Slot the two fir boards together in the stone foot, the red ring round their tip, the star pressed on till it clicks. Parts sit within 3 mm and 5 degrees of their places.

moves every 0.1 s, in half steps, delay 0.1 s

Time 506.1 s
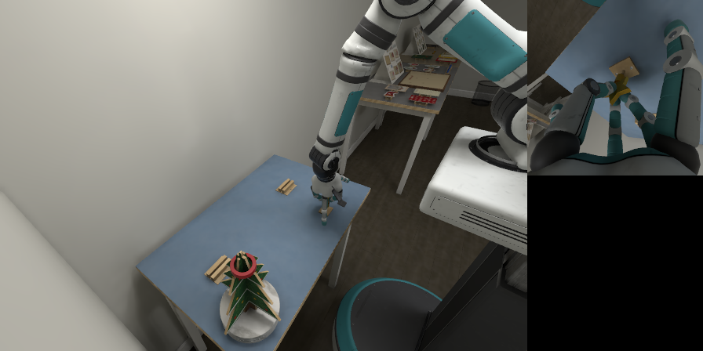C537 R553656420520594528419500559003t500490646i595469642m506508647r495507648l402468641e568499392

R502498500l497499498
hold
R500494498
R487476481500490500500
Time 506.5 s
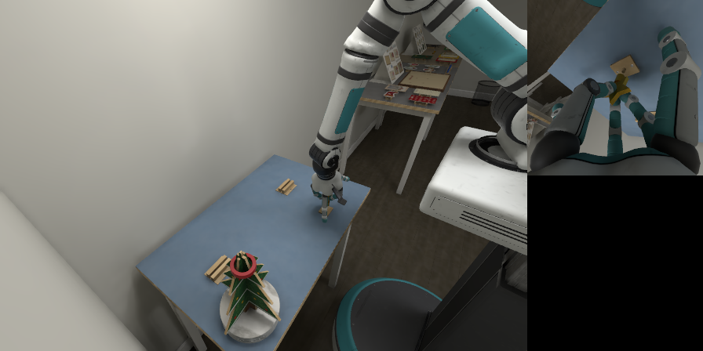C537 R553655420520594528419500559003t500490646i589471645m506507647r495507648l402468641e568499392

R472458464500480500500
R459448446500470500500
R451446436500466500500
R447448432498462500500
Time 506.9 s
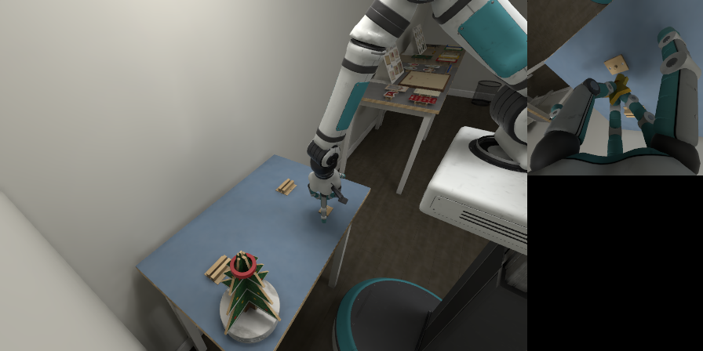C537 R546646411515594531411500545003t500490646i589471645m506507647r495507648l401468640e572491381

R450452430498462500500m482477478r520471472
R452454430498462502500
R452454430500462502500
R452454430500462500500
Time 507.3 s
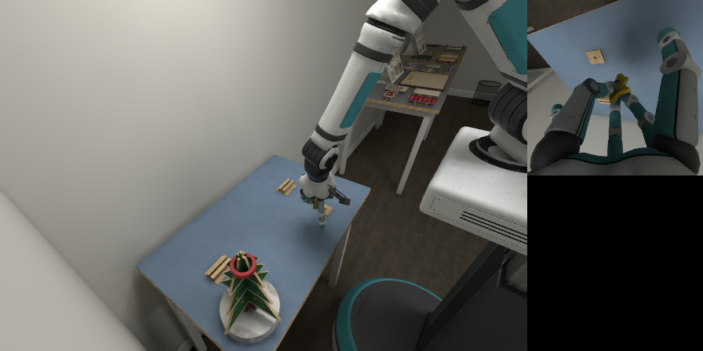C537 R536638398507594533402500521003t500490646i589471645m506508647r495507648l401468640e575487373

R452454428498462500500
R450452428498462500500
R450452428500462502500
R450452428500464502500
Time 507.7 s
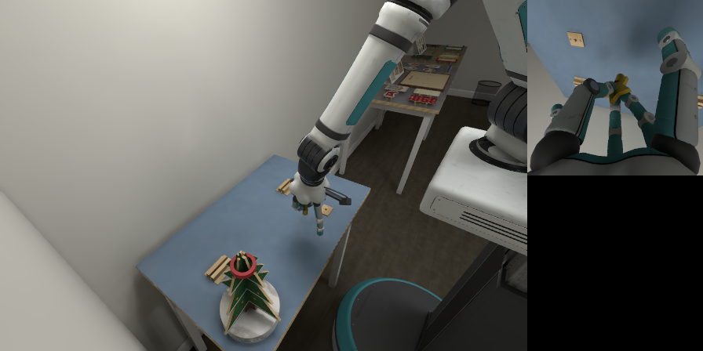C537 R524628382498594534400500493003t500490646i589471645m506507647r495507648l401468640e580482364

R450450428498462500500
R448448428498462500500
R448448428500462500500
R446446429500462500500
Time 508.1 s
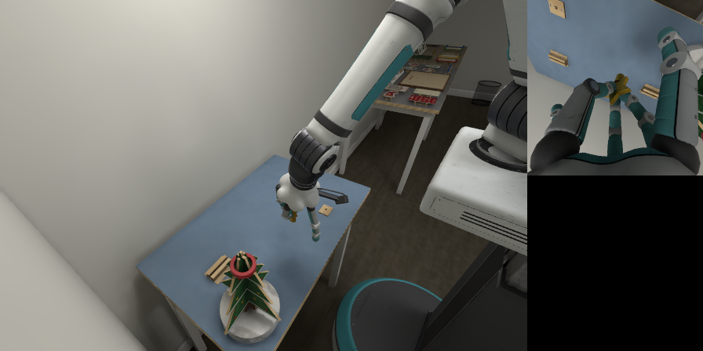C537 R513617366488594531406500465003t500490646i589471645m506507647r495507648l401468640e584480358

R444444429500462500500
R444444427500462502500
R444444427500462502500m481478479r520470471
R446444429500462500500
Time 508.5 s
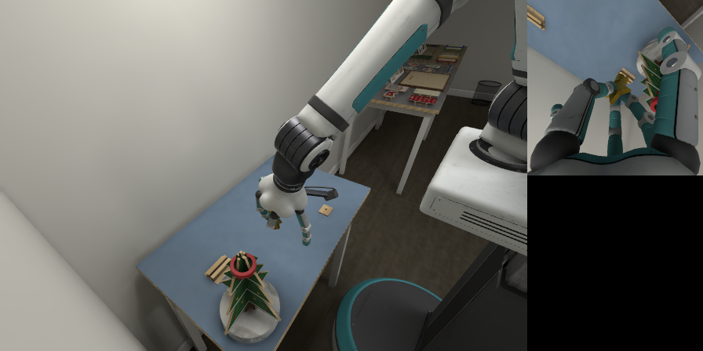C537 R499605349479594527422500438003t500490646i589471645m506508647r495507648l401468640e587479353

R446444429498464500500
R450450430498464500500
R456462437500466502500
R471492458500478502500
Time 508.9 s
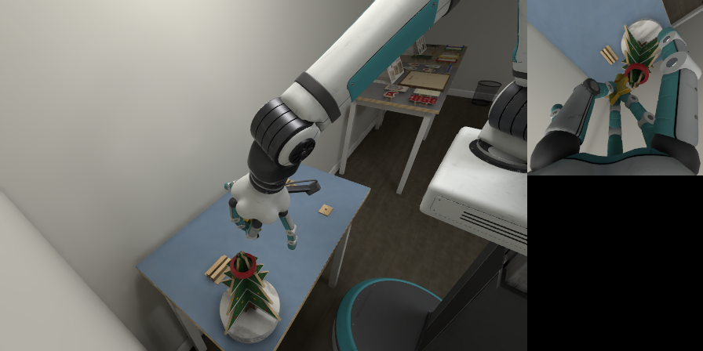C537 R487594333473594520441500419003t500490646i589471645m506508647r495507648l401468640e585481349

R487518479500490502500
R497520493500496502500
hold
hold
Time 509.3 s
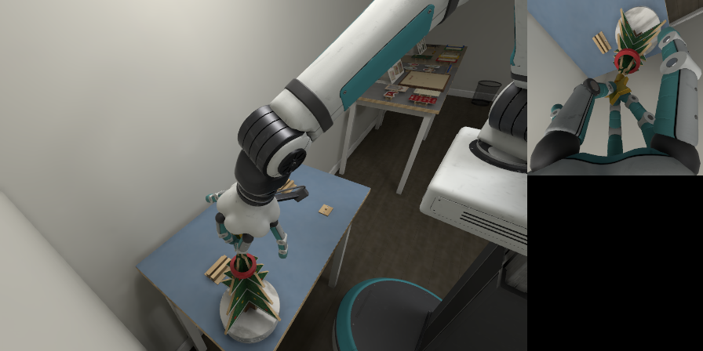C537 R483596329471594518448500415003t500490646i589471645m506508647r495507648l401468640e583483348

hold
Rt501531476r521470470
hold
R502500502498498500500
R500504502496496499500
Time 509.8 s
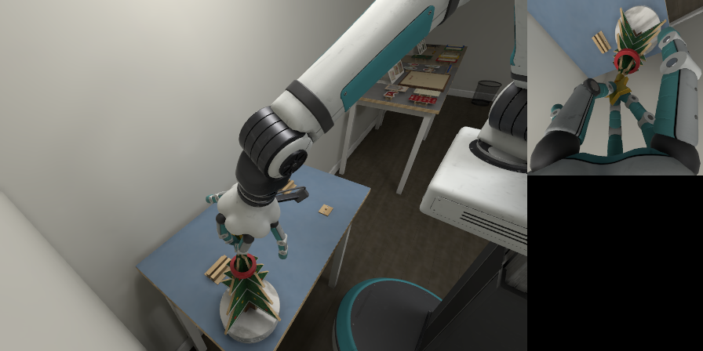C537 R483596329471594517448500414003t500490646i589471645m506508647r495507648l401468640e583483348

R498504502496496499500
hold
R502498500
hold
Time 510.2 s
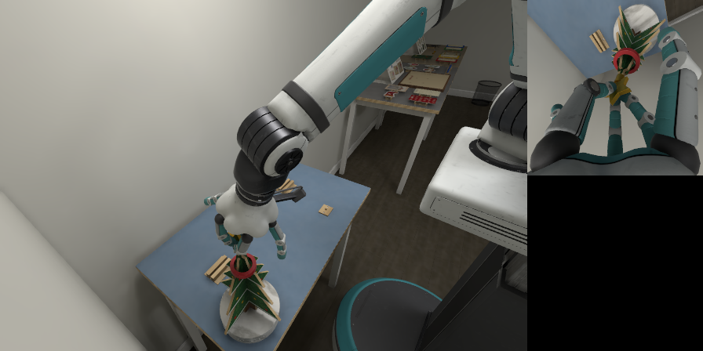C537 R483597329471594515450498413003t500490646i589471645m506508647r495507648l401468640e583483348

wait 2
R504500501500498500500
R504504501
R504506501t501530476m482479479r521469469
R504506501
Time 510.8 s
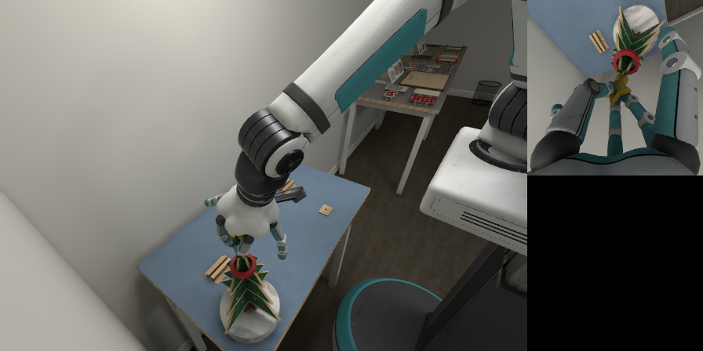C537 R483598329471594515451498413003t500490646i589471645m506508647r495507648l401468640e583483348

hold
R502500500
hold
hold
R502506500
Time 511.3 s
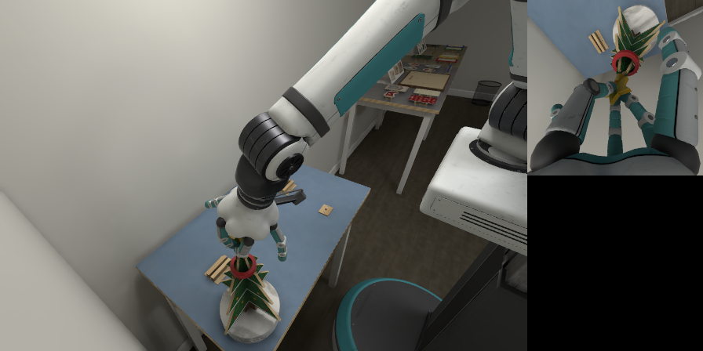C537 R483599329471594515451498413003t500490646i589471645m506508647r495507648l401468640e582483348

R502514500502502500500
R504514501
R504510501500500500500
R504512501
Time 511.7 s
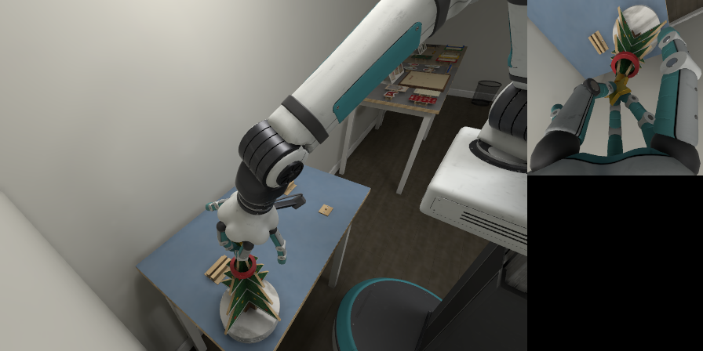C537 R483601328471594516450499413003t500490646i589471645m506508647r495507648l401468640e581484348

R504514501
R504514501t501530476m482480481r522469468
hold
R504508503
R506502503
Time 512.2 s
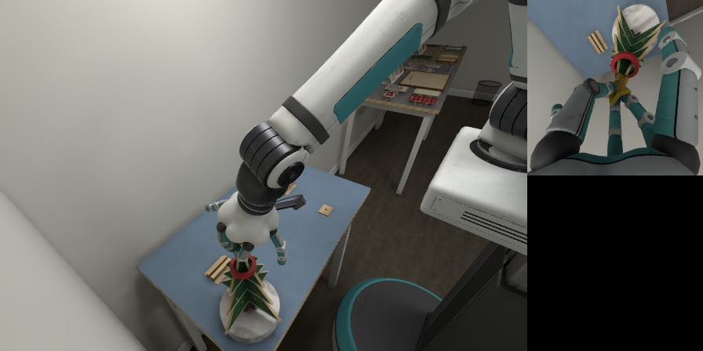C537 R483601328470594515450498413003t500490646i589471645m506508647r495507648l401468640e581485347

R504496503
R504490503
hold
R504494503t501530476r522468467
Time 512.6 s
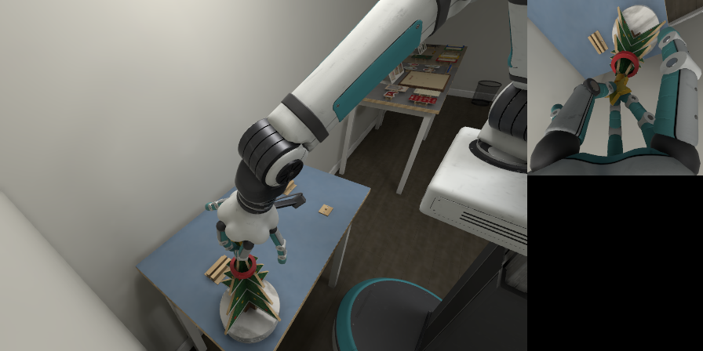C537 R483600328471594515450499413003t500490646i589471645m506508647r495507648l401468640e581484348

Rt501530476
Rt501530476
R504494501t501530477
R504482501t501530477
R502470500t501530477
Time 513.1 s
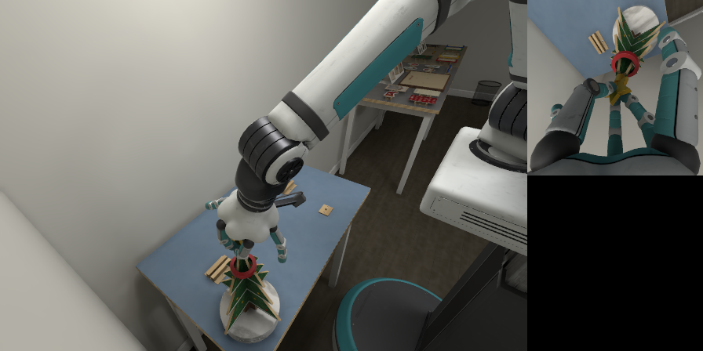C537 R483600329471594515450499413003t500490646i589471645m506508647r495507648l401468640e582483348

R502476500t501530476
Rt501530476
Rt501530476
Rt501530477
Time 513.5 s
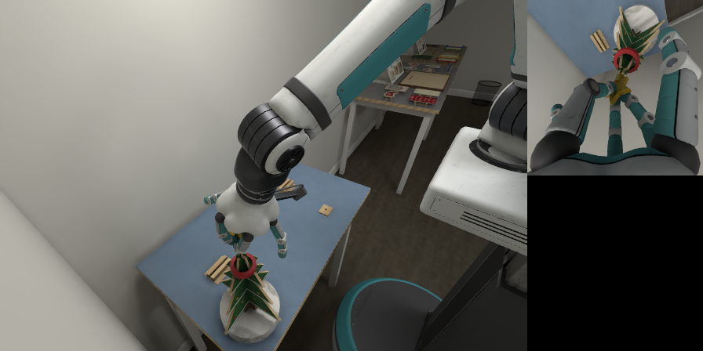C537 R483596329471594515450499413003t500490646i589471645m506508647r495507648l401468640e583483349

Rt501530476r522468466
Rt501530476
Rt501530476
R504498503t501530476
Rt501530476
Rt501530477
Rt501530477
Rt502530477
R502500498t502530477
R502506498t502530477
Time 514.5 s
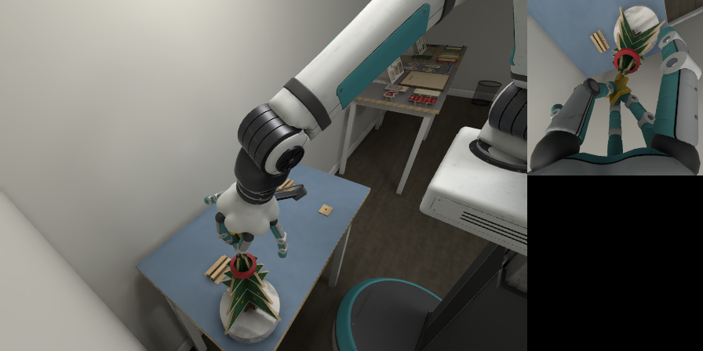C537 R483596329471594515450499413003t500490646i589471645m506508647r495507648l401468640e583482349

R502510500t502530476
R502510500t502530476
R502506500498500502500t502530476
Rt502530476m482481481
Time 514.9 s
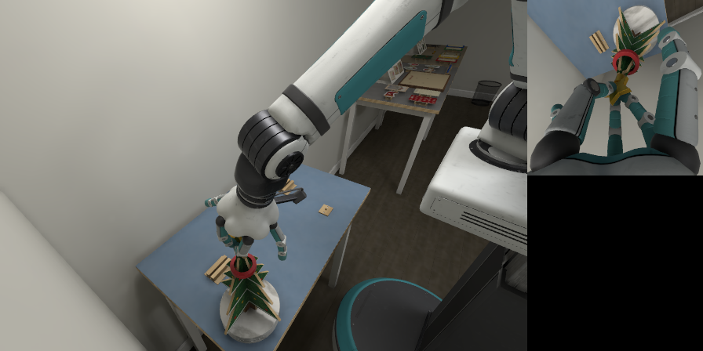C537 R483598329471594515450499413003t500490646i589471645m506508647r495507648l401468640e582483348

Rt502530476r522468465
R504498501t502530476
Rt502530476
R502504500500498500500t502530476
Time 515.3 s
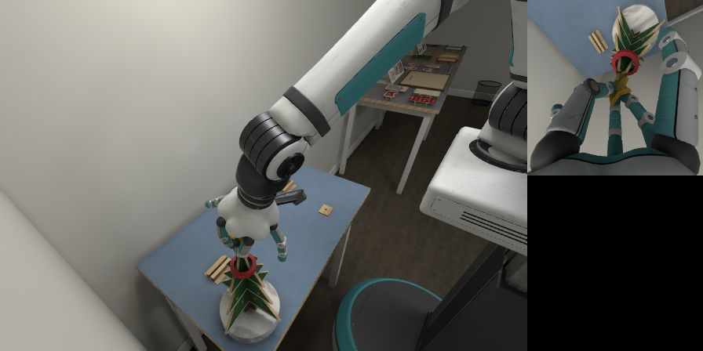C537 R483599329470594514450498413003t500490646i589471645m506508647r495507648l401468640e582483348

R502512500t502530477
R504518503t502530477r522467465
R504516501t502530477
R504514501t502530477m482481482
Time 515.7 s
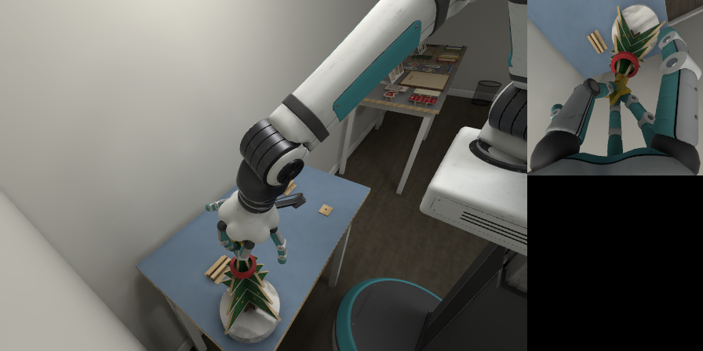C537 R483601329470594514451498413003t500490646i589471645m506508647r495506648l401468640e581484348

R504518501t502530477
R504520503t502530477
R504520503t502530477m483481482
R504514503t500531474m482476477r520473474
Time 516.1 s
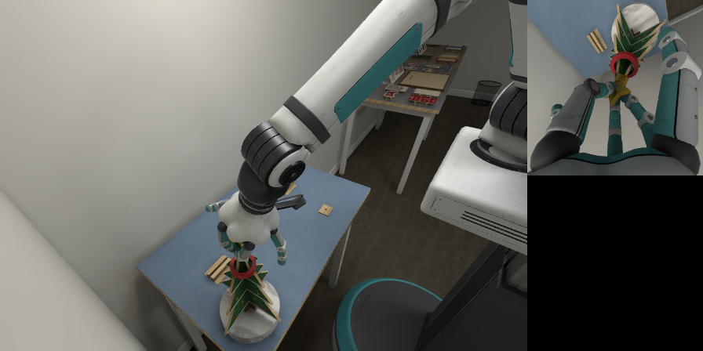C537 R483602328469594514451497413003t500490646i589471645m506508647r495506648l401468640e581484348

R506508503
R505500505500500498500
R503492505
R504490503
hold
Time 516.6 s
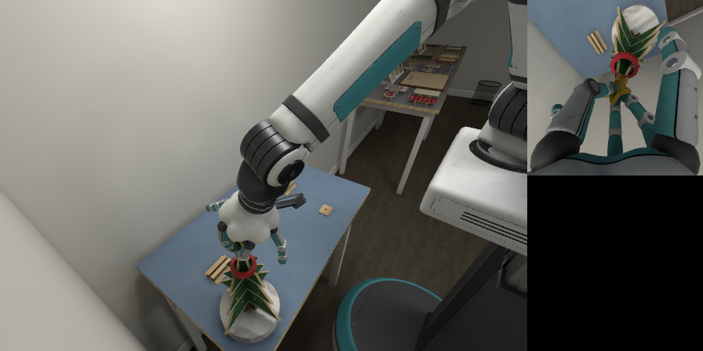C537 R483601329471594514451498413003t500490646i589471645m506508647r495507648l401468640e582484348

R504494501
hold
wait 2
R502500500
R502504500
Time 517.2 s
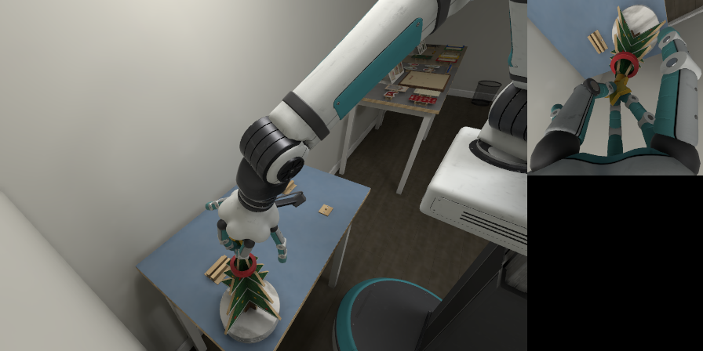C537 R483600329470594514451498413003t500490646i589471645m506508647r495507648l401468640e582484348

hold
hold
hold
R504498501t500517489m490487489r511484488
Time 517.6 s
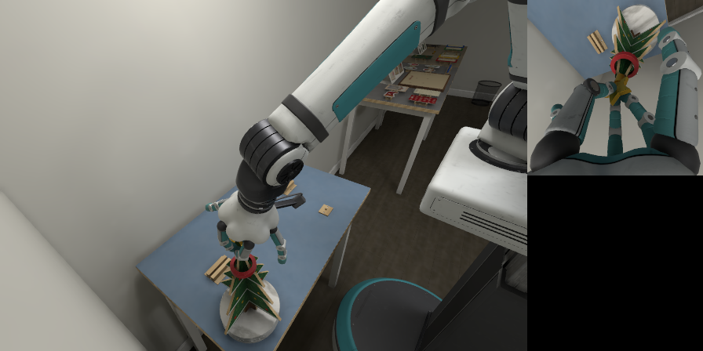C537 R483601329470594514451498413003t500490646i589471645m506508647r495507648l401468640e581484348

R504500501t500501500m500499500r500499500
Rt500499500m500501500r500500499
Rr500500499
Rt500500499m500500499r500500499
Rt500500499m500500499r500500499
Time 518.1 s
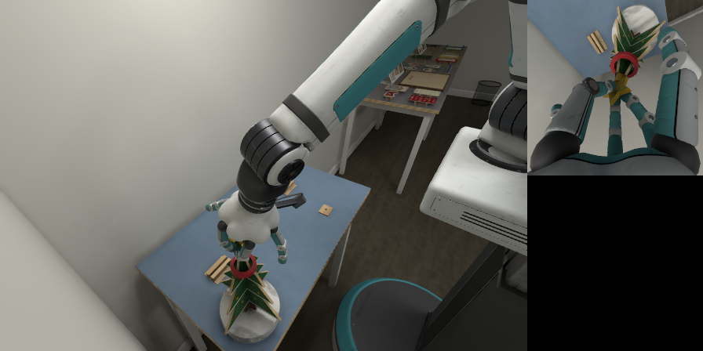C537 R483601329470594514451498413008t500488647i589471645m507510648r494509649l401468640e581484348

Rt500496499i502499499m502503499r498503499
Rt500490500i512496493m504506500r494508499l494498495
Rt500486500i513496492m506508500r493510499l491497493
R504492501t500488501i513496492m507509500r492510499l493498495
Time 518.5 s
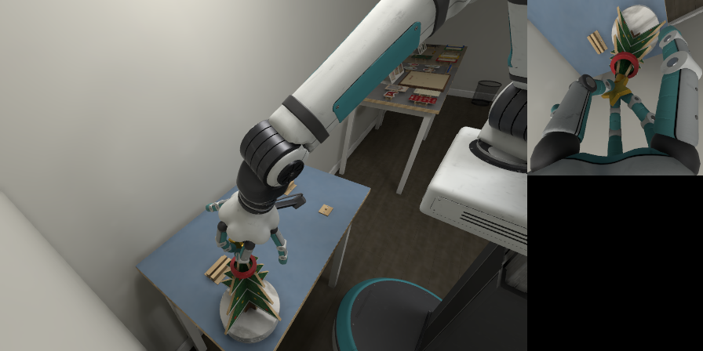C537 R483602329471594514451498413015t500483646i592470644m509512647r492511648l400467640e581484348

R511470496t500490501i511497493m507509500r493510500
R518444491i509497494m505508500r494507500l493498493
R524424490t500497500i507498494l495498495
R526416491l494498495
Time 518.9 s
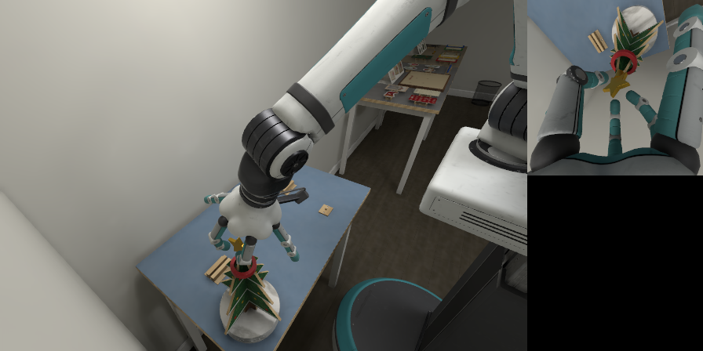C537 R485596328470594514451498413042t500469647i608465633m517522647r483523647l393465634e585481349

R526412491i503499497m501501500
R524412488i502499498r500501500
R522424490
R515442495i504499496
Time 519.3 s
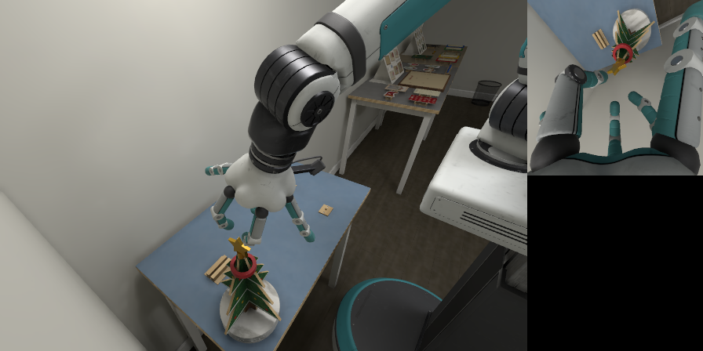C537 R490578325470594514451498413046t500469647i610465632m518525647r482525647l387463629e595475351

R509470497
R504490501
hold
Ri502499497
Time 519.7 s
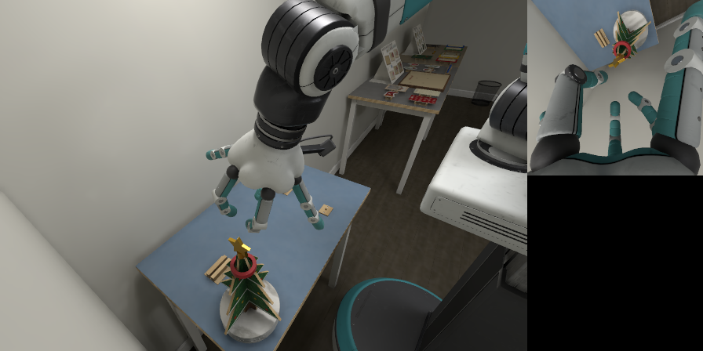C537 R492570324470594514451498413046t500469647i610465632m518525647r482525647l387463629e598473352

R504498501
hold
Ri502499498
Ri502499498
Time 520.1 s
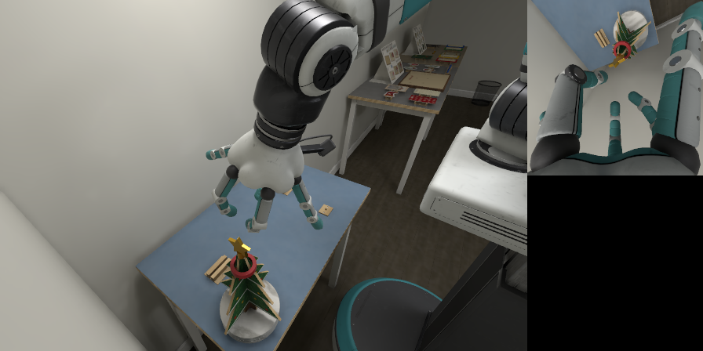C537 R492570324470594514451498413046t500469647i609465633m518525647r482525647l387463629e598473352

hold
hold
hold
hold
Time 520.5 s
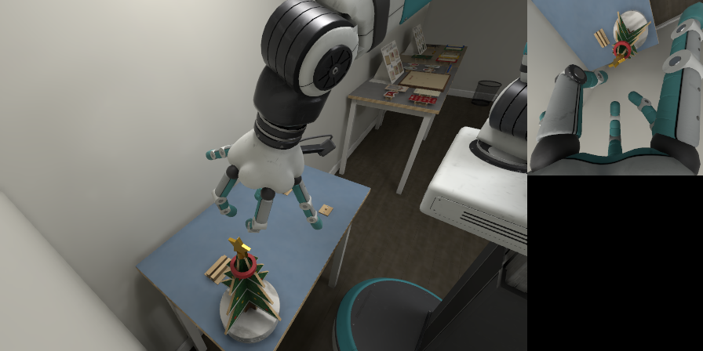C537 R492570324470594514451498413046t500469647i608465634m518525647r482525647l387463629e598473352

done
